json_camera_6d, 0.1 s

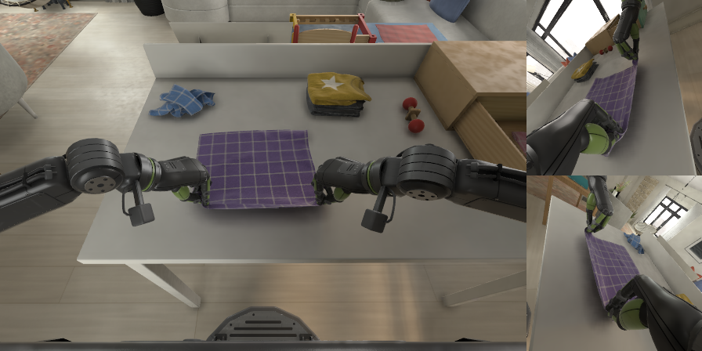R 133 53 544, -5 54 84, -76 -57 32, 0, tips 14 44 124, 22 50 126, 6 51 126, -13 47 122, -28 49 109. L -136 55 542, 8 58 81, -79 53 -30, 0, tips 13 -49 121, 23 -52 126, 3 -50 127, -12 -47 122, -28 -49 109. Base. Head 0 54. Camera 1376, 0 -59 -81
{"right": {"position": [0.133, 0.053, 0.544], "rotation": [-0.648, 0.619, -0.444, -0.760, -0.566, 0.319], "gripper": 0.000, "thumb": [0.014, 0.044, 0.124], "index": [0.022, 0.050, 0.126], "middle": [0.006, 0.051, 0.126], "ring": [-0.013, 0.047, 0.122], "little": [-0.028, 0.049, 0.109]}, "left": {"position": [-0.136, 0.055, 0.542], "rotation": [0.605, 0.615, -0.505, -0.792, 0.530, -0.304], "gripper": 0.000, "thumb": [0.013, -0.049, 0.121], "index": [0.023, -0.052, 0.126], "middle": [0.003, -0.050, 0.127], "ring": [-0.012, -0.047, 0.122], "little": [-0.028, -0.049, 0.109]}, "base": [0.000, 0.000, 0.000], "head": [0.000, 0.942]}

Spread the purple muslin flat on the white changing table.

{"right": {"position": [0.133, 0.083, 0.546], "rotation": [-0.627, 0.633, -0.453, -0.778, -0.525, 0.344], "gripper": 0.000, "thumb": [0.021, 0.085, 0.097], "index": [0.017, 0.023, 0.111], "middle": [0.005, 0.037, 0.118], "ring": [-0.013, 0.047, 0.122], "little": [-0.028, 0.049, 0.109]}, "left": {"position": [-0.138, 0.085, 0.545], "rotation": [0.586, 0.626, -0.514, -0.809, 0.488, -0.328], "gripper": 0.000, "thumb": [0.022, -0.084, 0.098], "index": [0.017, -0.024, 0.111], "middle": [0.006, -0.034, 0.117], "ring": [-0.012, -0.047, 0.122], "little": [-0.028, -0.049, 0.109]}, "base": [0.000, 0.000, 0.000], "head": [0.000, 0.941]}
